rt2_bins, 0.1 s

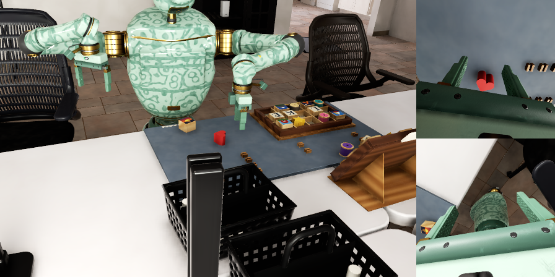R 397 -303 195, 1 -1 -100, -51 -86 0, 110. L 535 216 87, 0 0 -100, 100 1 0, 65. Base. Camera 1687 -102 681, -86 15 -49, 16 99 3

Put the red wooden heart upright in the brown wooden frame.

0 128 128 128 128 128 128 0 132 113 126 128 128 114 104 128 128 128
